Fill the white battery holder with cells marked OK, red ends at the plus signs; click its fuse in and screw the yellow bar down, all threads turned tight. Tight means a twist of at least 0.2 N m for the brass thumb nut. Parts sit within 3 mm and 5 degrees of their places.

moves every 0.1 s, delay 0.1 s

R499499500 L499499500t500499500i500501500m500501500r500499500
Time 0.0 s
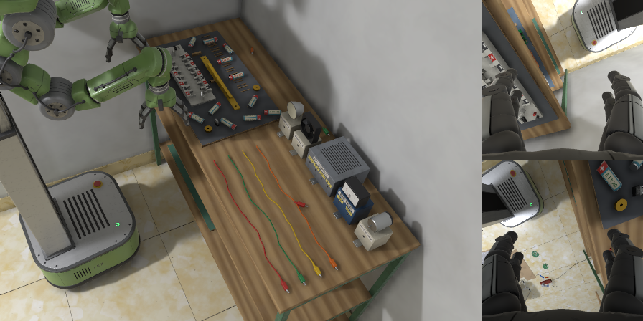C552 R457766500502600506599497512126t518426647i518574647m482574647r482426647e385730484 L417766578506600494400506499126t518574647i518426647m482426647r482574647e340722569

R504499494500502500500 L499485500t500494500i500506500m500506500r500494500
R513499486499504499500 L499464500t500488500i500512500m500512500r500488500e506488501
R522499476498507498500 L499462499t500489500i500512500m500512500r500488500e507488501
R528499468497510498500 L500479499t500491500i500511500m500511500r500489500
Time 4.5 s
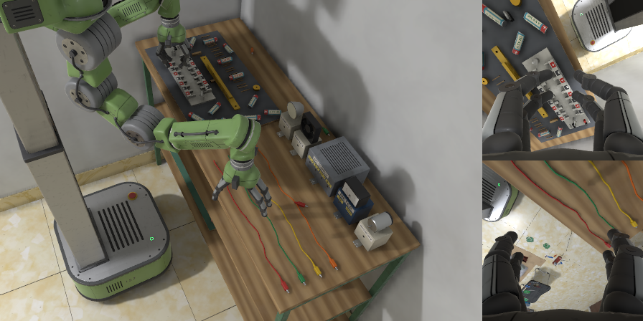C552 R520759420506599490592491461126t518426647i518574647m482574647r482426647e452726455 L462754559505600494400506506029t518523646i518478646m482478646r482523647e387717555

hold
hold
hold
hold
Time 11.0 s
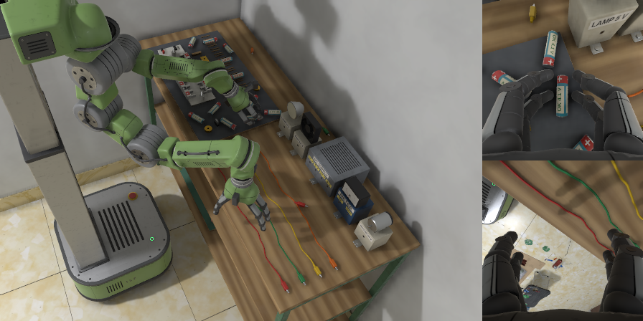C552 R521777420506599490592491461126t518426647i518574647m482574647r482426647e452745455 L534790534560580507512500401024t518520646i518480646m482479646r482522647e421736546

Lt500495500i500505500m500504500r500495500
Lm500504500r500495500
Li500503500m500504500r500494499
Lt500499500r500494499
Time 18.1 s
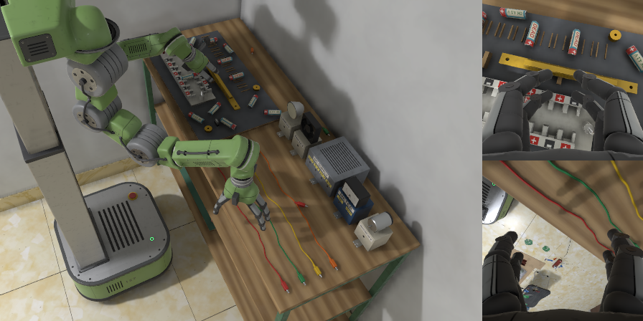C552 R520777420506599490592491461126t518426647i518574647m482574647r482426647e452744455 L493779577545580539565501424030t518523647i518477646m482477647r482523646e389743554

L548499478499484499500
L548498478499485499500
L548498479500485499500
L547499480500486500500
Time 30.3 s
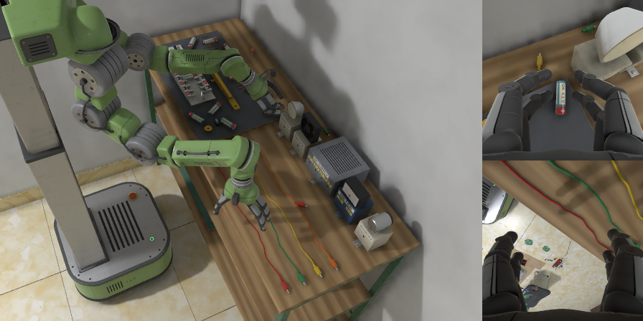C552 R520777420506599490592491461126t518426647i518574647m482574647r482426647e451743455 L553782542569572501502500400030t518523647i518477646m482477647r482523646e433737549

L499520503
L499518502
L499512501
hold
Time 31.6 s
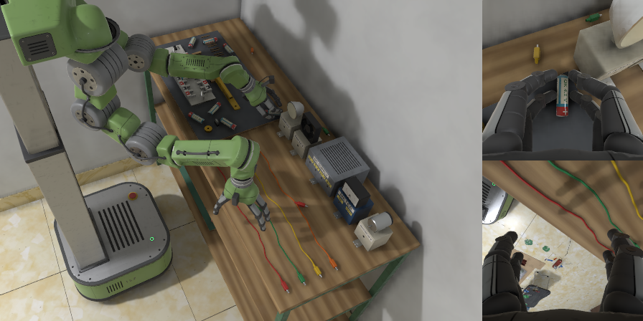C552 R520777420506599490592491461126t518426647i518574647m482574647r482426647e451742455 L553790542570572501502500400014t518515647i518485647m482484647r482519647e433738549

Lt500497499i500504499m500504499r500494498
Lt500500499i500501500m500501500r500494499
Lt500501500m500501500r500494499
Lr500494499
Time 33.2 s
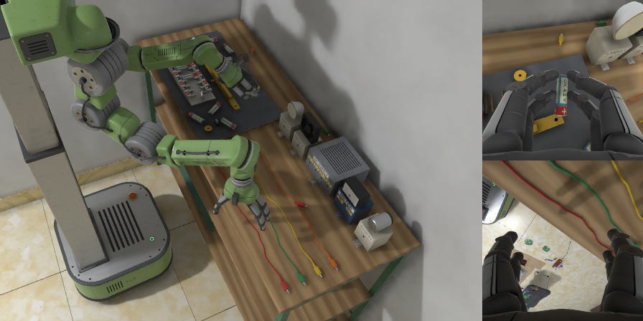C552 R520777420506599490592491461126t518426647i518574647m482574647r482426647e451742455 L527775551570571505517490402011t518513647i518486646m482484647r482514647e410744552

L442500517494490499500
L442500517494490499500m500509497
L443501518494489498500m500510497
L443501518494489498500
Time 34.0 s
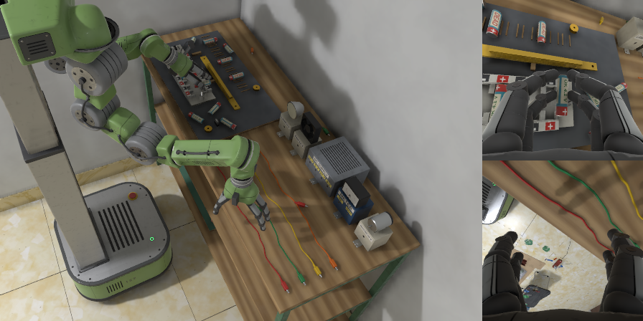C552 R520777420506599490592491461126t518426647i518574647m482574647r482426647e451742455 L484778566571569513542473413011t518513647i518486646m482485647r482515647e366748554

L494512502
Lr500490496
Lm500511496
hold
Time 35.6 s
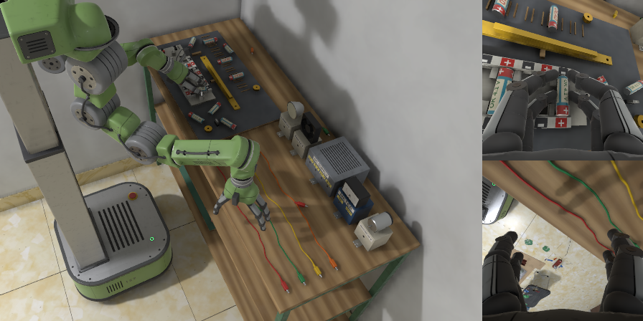C552 R520777420506599490592491461126t518426647i518574647m482574647r482426647e451742455 L482787567571569516546473415011t518513647i518486646m482486647r482515647e361748553

Lm500513495
Lr500486495
hold
Lt500503500i500498500m500511495r500488495
Lt500508500i500492500m500504496r500494496
Lt500509500i500491500m500501496r500497496
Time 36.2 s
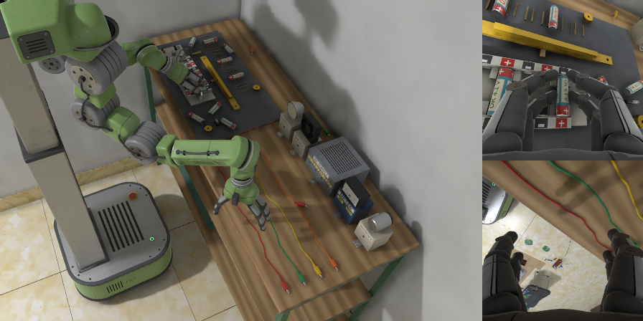C552 R520777420506599490592491461126t518426647i518574647m482574647r482426647e451742455 L482787567571569516546473415013t518514647i518486646m482486646r482515647e361748553

Lm500499497r500498496
Lm500498498r500500497
L498500500m500497500r500501499
Lm500496501r500502500
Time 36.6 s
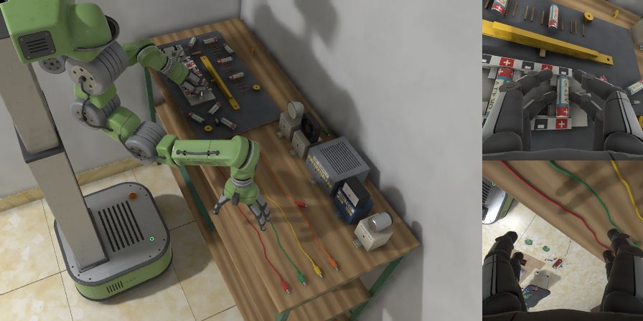C552 R521777420506599490592491461126t518426647i518574647m482574647r482426647e451742455 L482787567570569516546473415028t518522647i518478647m482485643r482516644e361748553

Lm500495502r500502501
Lm500493502r500503501
L499499500m500492503r500504502
L499498501m500492503r500505502
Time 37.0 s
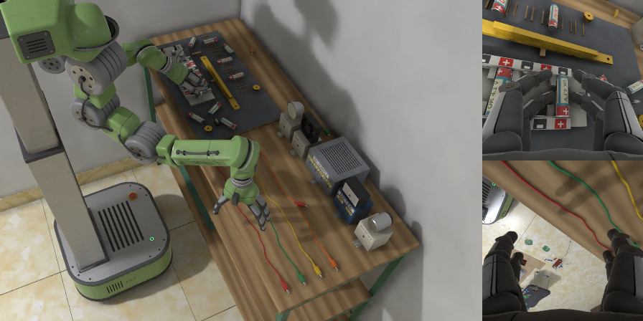C552 R520777420506599490592491461126t518426647i518574647m482574647r482426647e451742455 L482787567570569516546473415029t518522647i518477647m482483644r482518644e361748553

L499496501m500492503r500506502
L499492501m500492502r500506502
L499487500r500507502
L500482500m500499500r500505502
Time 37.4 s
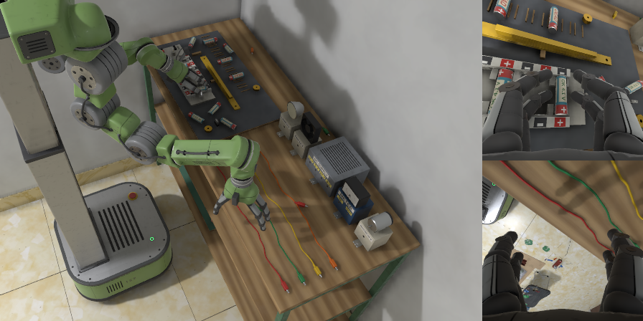C552 R520777420506599490592491461126t518426647i518574647m482574647r482426647e451742455 L481786567570569516546473415029t518522647i518477647m482476647r482521646e361748553

L500482500m500502499r500504501
L499485500m500503499r500500501
L499491500r500498500
L499496500
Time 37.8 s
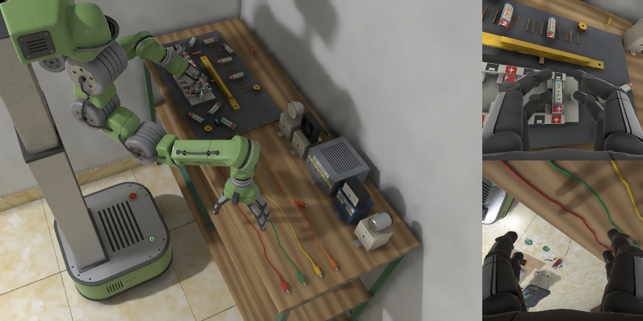C552 R520777420506599490592491461126t518426647i518574647m482574647r482426647e451742455 L482779567570569516546473415029t518522647i518477647m482476647r482525647e361746553

Lm500501500r500498499
hold
L499499502t500503499i500498500m500499500r500501499
L502495509500500501500t500508500i500492500m500493500r500508500
L507491518501500502500t500513500i500487500m500487500r500513500
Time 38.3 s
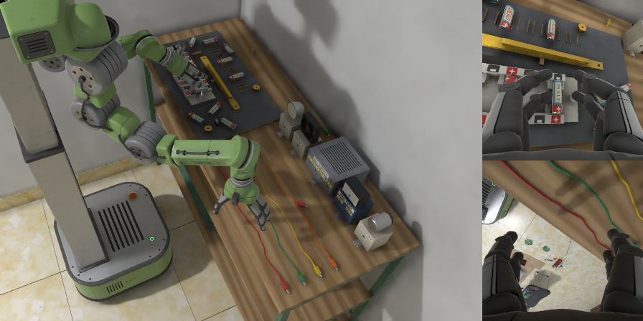C552 R520777420506599490592491461126t518426647i518574647m482574647r482426647e451742455 L482778567570569516546473415031t518524647i518477647m482476646r482524646e361746553

L513492532503499503500t500517500i500483500m500483500r500517500
L517496544504499504500t500518500i500482500m500482500r500518500
L519498550504499505500t500512500
L520499551504499505500
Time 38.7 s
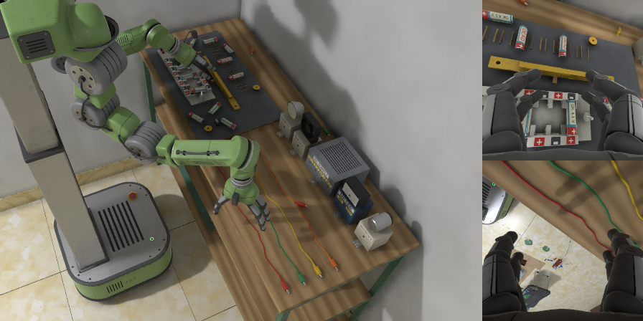C552 R520777420506599490592491461126t518426647i518574647m482574647r482426647e451742455 L488776581567572519547478415069t518543647i518458647m482458647r482542647e371747553

L520499550504498505500
L519498550504498505500
L519498550504498506500
L519499550504498506500
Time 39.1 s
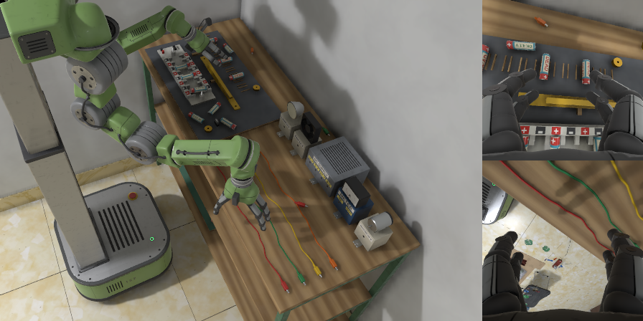C552 R521777420506599490592491461126t518426647i518574647m482574647r482426647e451742455 L497776602561576524550486415077t518547647i518454647m482454647r482546647e387746557

L520499550504498505500
L519500549504498505500
L519502549504498505500
L518505546504498505500
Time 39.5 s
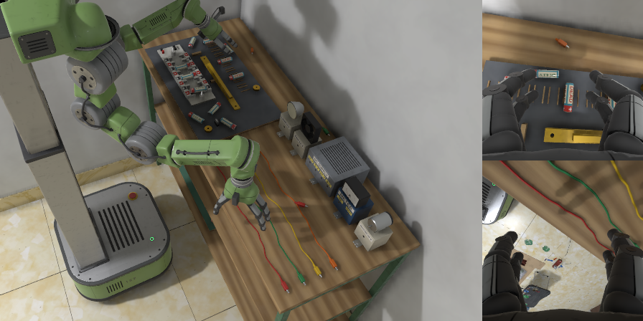C552 R521777420506599490592491461126t518426647i518574647m482574647r482426647e451742455 L506776622554579529553495415077t518547647i518454647m482454647r482546647e403742567

L512509533
L506512517
L501510505501500500500
hold
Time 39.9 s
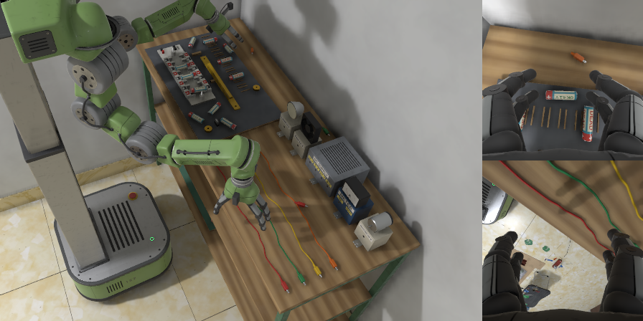C552 R521777420506599490592491461126t518426647i518574647m482574647r482426647e451742455 L511780634551580532554499416077t518547647i518454647m482454647r482546647e413739575

hold
hold
hold
hold
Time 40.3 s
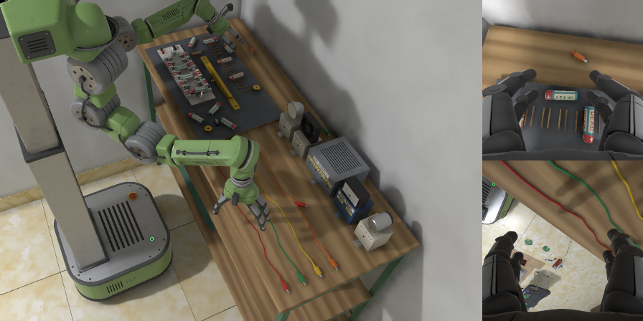C552 R520777420506599490592491461126t518426647i518574647m482574647r482426647e451742455 L511781634551580532554500416077t518547647i518454647m482454647r482546647e413739575

hold
L499500500
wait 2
L499499500
hold
L499503500
L498511500
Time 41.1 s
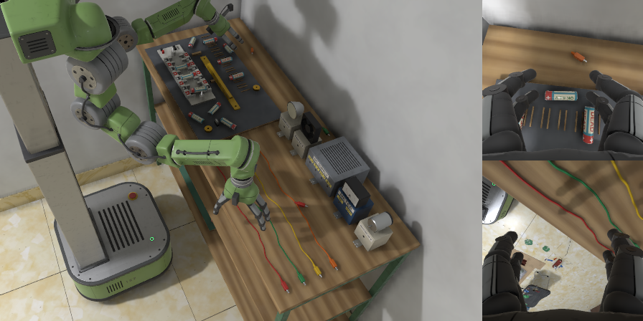C552 R520777420506599490592491461126t518426647i518574647m482574647r482426647e451742455 L511781634551580532554500416077t518547647i518454647m482454647r482546647e413740575

L498518500
L497520501
L498514501
L498507500
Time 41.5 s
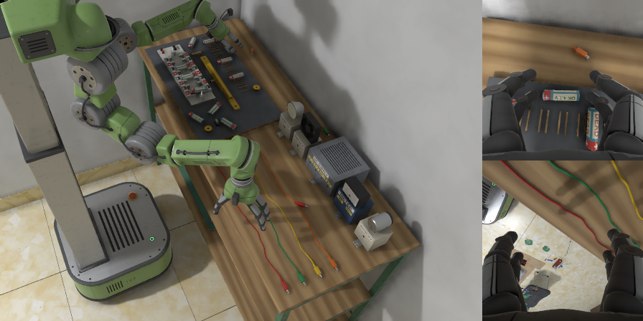C552 R520777420506599490592491461126t518426647i518574647m482574647r482426647e451742455 L511786634551580532554500416077t518547647i518454647m482454647r482546647e413741574

L499501500
hold
hold
Lt500495500i500505500m500505500r500495500
hold
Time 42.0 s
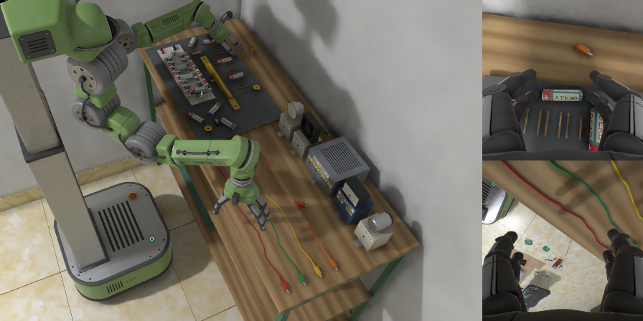C552 R520777420506599490592491461126t518426647i518574647m482574647r482426647e451742455 L511789634551580532554500416077t518546647i518454647m482454647r482546647e413742574

L498499500i500505500m500505500r500495500
Lt500495500i500505500m500505500r500495500
Li500505500m500505500r500495500
Lt500499500i500501500m500501500r500499500
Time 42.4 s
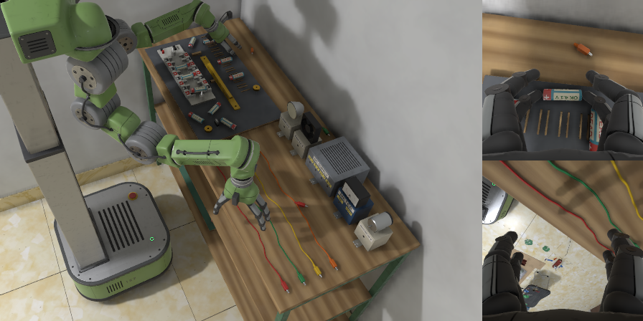C552 R520777420506599490592491461126t518426647i518574647m482574647r482426647e451742455 L511789634551580532554500416065t518540647i518460647m482460647r482541647e413742574

Lt500497499i500506499m500506499r500494499
Lt500493499i500511499m500512499r500488499
Lt500488498i500517497m500518497r500482497
hold
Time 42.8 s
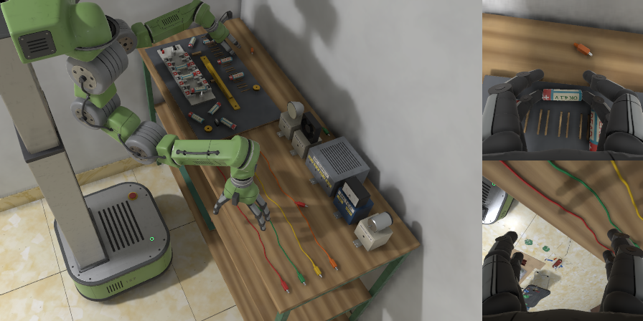C552 R520777420506599490592491461126t518426647i518574647m482574647r482426647e451742455 L511789634551580532554500416051t518535646i518467646m482462646r482538646e413742574

Lt500504501i500493501m500501500r500498500
hold
Lm500502500
Lr500497500
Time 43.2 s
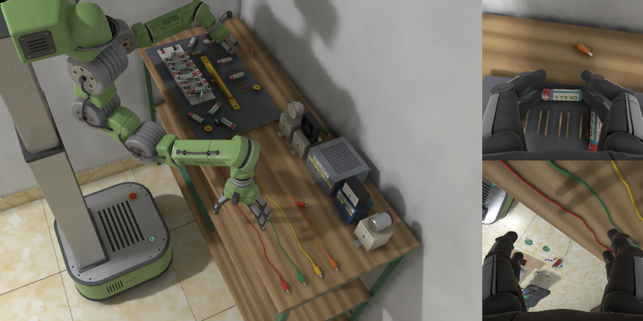C552 R520777420506599490592491461126t518426647i518574647m482574647r482426647e451742455 L511789634551580532554500416053t518535647i518466646m482461647r482539647e413742574

Lm500504500
Lr500496500
Lm500505500
Lr500495500
Lm500505500
Lm500505500
Lm500506500r500494500
L499494500
L499485500
L497474499500498500500m500507499r500493499
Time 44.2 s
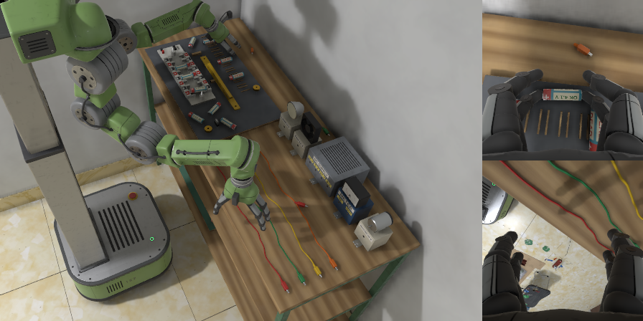C552 R520777420506599490592491461126t518426647i518574647m482574647r482426647e451742455 L511789634551580532554500416057t518537647i518463647m482461647r482539647e413742574

L493465496500495500500
L482469490500486500500
L468480481500473500500m500508499r500492499
L458492475500464501500
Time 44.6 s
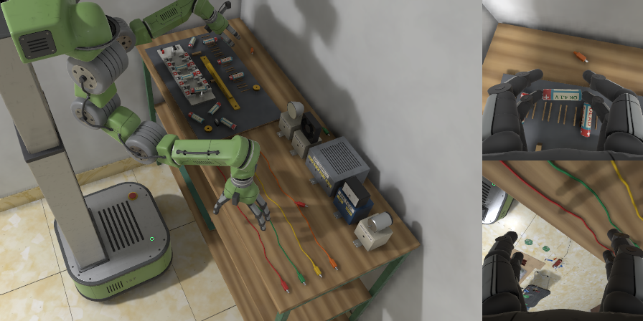C552 R521777420506599490592491461126t518426647i518574647m482574647r482426647e451742455 L508777633548580537561500421057t518537647i518463647m482461647r482539647e411740572

L454497473500460500500
L453499473500459500500
L453501473500459501500m500509499r500491498
L453500473500460501500
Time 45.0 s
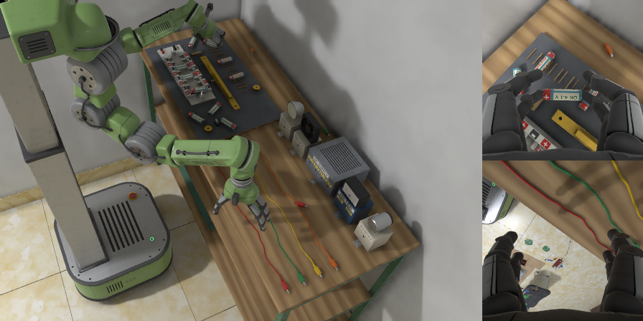C552 R520777420506599490592491461126t518426647i518574647m482574647r482426647e451742455 L489775623523580556593499463057t518537647i518463647m482462647r482539647e403742563

L453501473500459501500
L454503473499460501500
L456507474499462501500m500510498r500491499
L465512479500470501500r500490499
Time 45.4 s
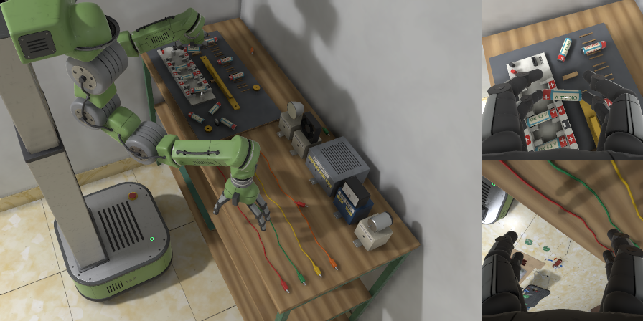C552 R521777420506599490592491461126t518426647i518574647m482574647r482426647e451742455 L469775613490580559598499517057t518537647i518463647m482461647r482538646e401740559

L479517488500482501500
L490516495500492501500m500510498
L496509499m500511499
Lr500489499
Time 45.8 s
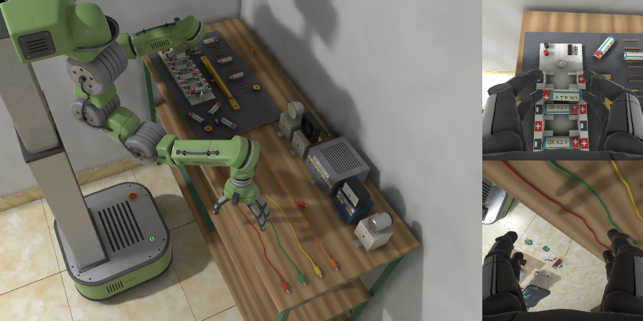C552 R520777420506599490592491461126t518426647i518574647m482574647r482426647e451742455 L459780607474580554590499544057t518537647i518463647m482462646r482538646e400740558

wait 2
Lr500488499
L499501501m500512498
L498506502500498500500
L498510503
